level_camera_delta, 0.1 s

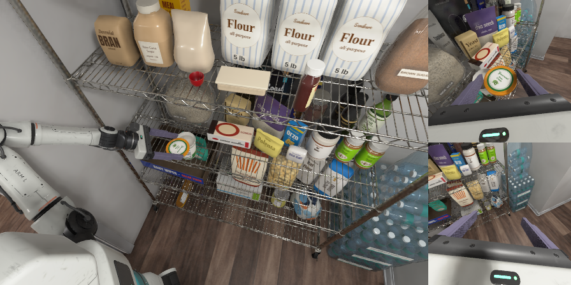R 184 734 -116, 42 66 63, 67 24 -70, 128. L -188 756 525, 79 57 23, 28 0 -96, 97. Camera 1782, -4 81 58, 100 5 0

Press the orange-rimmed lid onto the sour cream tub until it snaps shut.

R500500500 L465503517500500500495
